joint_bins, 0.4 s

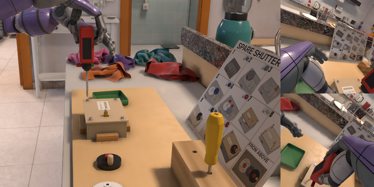R joints 142 6 -85 103 -104 96 -86, 458 106 256, -3 0 -100, 100 2 -3, 36, tips 15 20 124, 22 71 126, 4 71 125, -12 71 122. L joints 39 74 -1 114 109 -45 34, 494 231 197, 0 -84 -54, -100 0 -1, 85, tips 15 3 125, 21 -97 125, 4 -97 126, -13 -97 122. Torso joints 354. Base. Camera 414 -905 445, 19 92 -33, 98 -19 3

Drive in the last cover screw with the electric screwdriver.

131 170 133 160 137 139 131 54 128 128 128 128 128 128 128 128 128 128 128 128 128 128 128 128 128 128 128 226 128 128 128 128 128 128 128 128 128 128 128 128 128 128 128 128
